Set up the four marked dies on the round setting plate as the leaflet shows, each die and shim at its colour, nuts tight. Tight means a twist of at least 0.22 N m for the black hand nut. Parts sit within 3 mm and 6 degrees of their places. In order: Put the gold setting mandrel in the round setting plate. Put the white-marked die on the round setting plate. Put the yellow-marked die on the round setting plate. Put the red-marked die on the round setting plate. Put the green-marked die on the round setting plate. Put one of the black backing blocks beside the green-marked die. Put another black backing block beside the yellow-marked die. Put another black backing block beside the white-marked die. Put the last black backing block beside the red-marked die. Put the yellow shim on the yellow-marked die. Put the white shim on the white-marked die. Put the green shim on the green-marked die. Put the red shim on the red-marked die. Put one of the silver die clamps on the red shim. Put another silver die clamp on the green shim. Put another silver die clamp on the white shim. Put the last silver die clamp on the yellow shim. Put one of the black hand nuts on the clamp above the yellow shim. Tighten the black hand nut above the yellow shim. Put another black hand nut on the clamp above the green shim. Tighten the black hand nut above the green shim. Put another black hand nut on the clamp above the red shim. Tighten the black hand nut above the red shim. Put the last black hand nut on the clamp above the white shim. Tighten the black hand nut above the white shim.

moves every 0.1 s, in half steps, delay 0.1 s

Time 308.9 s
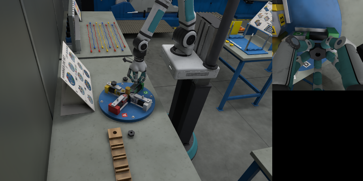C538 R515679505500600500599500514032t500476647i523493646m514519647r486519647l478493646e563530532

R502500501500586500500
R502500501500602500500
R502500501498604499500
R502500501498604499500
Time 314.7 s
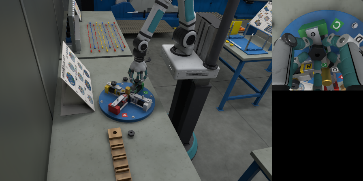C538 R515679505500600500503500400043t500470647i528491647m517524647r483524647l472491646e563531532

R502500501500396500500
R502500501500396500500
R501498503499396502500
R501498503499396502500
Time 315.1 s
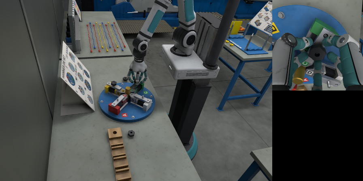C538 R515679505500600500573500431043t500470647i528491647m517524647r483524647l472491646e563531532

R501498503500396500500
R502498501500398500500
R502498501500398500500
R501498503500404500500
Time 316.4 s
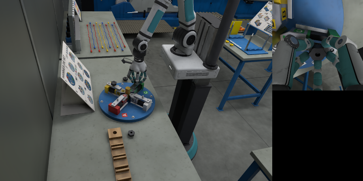C538 R515679505501600500596499529035t500474647i525492647m515520647r486520647l476492647e562531532

Rt500500499i500500499m499499499l502500500
Rt500506497i491503496m495494496r505493496l506502497
Rt500511495i484505493m491488493r510487493l513504493
R501498503499508502500t500514494i480506490m488484490r512484490l518506490
R501498503500544500500i481506491
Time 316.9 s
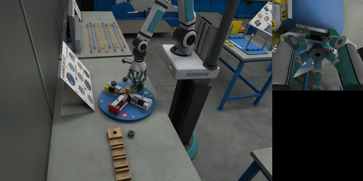C538 R515679505500600500596500527032t500476646i523493646m514519646r486519646l477493646e563531532

R502498501500582500500
R502498501500600500500
R501498503500604500500
R501498503500604500500
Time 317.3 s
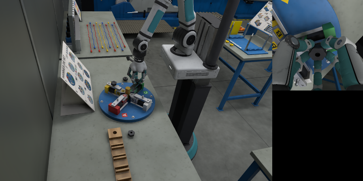C538 R515680505500600500591500459032t500476646i523493646m514519646r486519646l478493646e563531532

R501498503500604500500
R503498504500604500500
R504498502500604500500
R504498502501604498500
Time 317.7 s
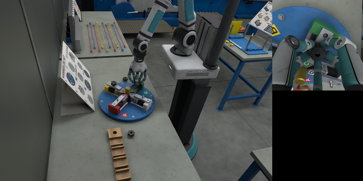C538 R515680505500600500536500407032t500476646i523493646m514519646r486519646l477493646e563531532

R503498504501604498500
R503498504500604500500
R504498502500604500500
R504498502500604500500
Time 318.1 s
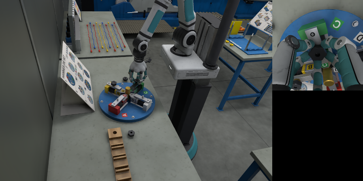C538 R515680505500600500460500408032t500476646i523493646m514519646r486519646l477493646e562531532

R504498502500604500500
R504498502500606500500
R504498502500606500500
R504498502500604500500i482504491m490485491r510484491
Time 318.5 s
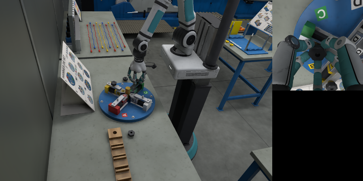C538 R515680505500600500407500464032t500476646i523493646m514519646r486519646l477493646e562531532

R504498502500604500500
R504498502498604499500
R504498502498604499500
R504498502500604500500
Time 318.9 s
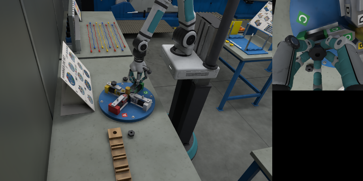C538 R515680505500600500408500540032t500476646i523493646m514519646r486519646l477493646e562531532

R502498501500604500500
R502498501500604500500
R502498501500604500500
R502498501500604500500
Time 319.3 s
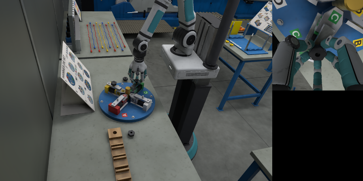C538 R515680506500600500463500593032t500476646i523493646m514519646r486519646l477493646e562531532

R502498501500604500500
R502498501500604500500
R502498501500604500500
R502498501500604500500
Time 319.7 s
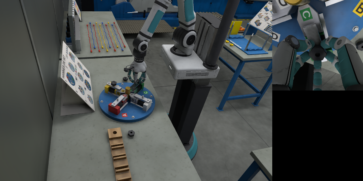C538 R515680505500600500539500592032t500476646i523493646m514519646r486519646l478493646e562531532

R502498501500598500500
R502498501500562500500
hold
hold
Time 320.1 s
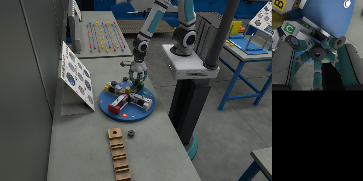C538 R515680505500600500577500564032t500476646i523492646m514519646r486519646l478493646e562531532

hold
R502496501t500507497i491502496m494492496r505492496l509503496
Rt500499500i499500500m500499500r500499500l501500500
Ri501500500m500501500r500501500l499500500
R501498503500494500500
R501500503500458500500t500500499i500500499m500500499r499500499l499500499
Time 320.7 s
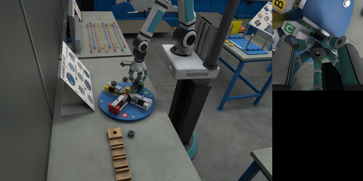C538 R515680505500600500576500565035t500474647i525492647m515520647r485521647l476492647e562531532

R501500503498418499500t500499499i500499499m501500499r499500499
R501498503498398499500t500496500i502498500m502502500r498503500l497499500
R501498503499396502500m502502499r498503500l497499500
R501498503499396502500t500499500r499502500
